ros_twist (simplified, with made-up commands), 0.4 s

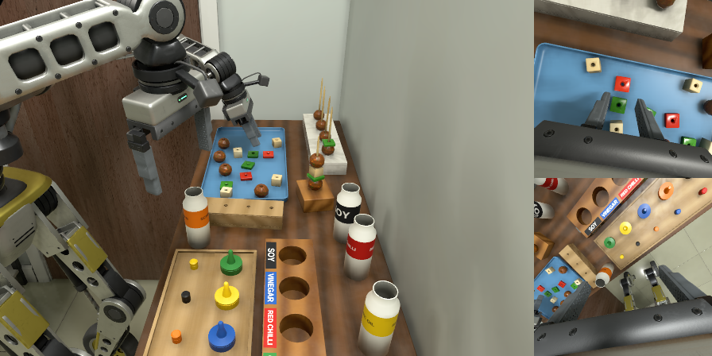R 497 -100 261, 1 9 -100, -24 -97 -9, 110. L 468 390 62, 40 8 -91, 20 -98 0, 41. Base. Camera 743 -558 551, -21 82 -53, 97 25 0

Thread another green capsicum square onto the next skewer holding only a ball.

right_twist: {linear: {x: 0.000, y: 0.000, z: 0.000}, angular: {x: 0.00, y: 0.00, z: 0.00}}
right_gripper: {position: 0.110}
left_twist: {linear: {x: -0.021, y: 0.001, z: -0.004}, angular: {x: 0.00, y: 0.02, z: -0.02}}
left_gripper: {position: 0.041}
cmd_vel: {linear: {x: 0.000, y: 0.000}, angular: {z: 0.000}}
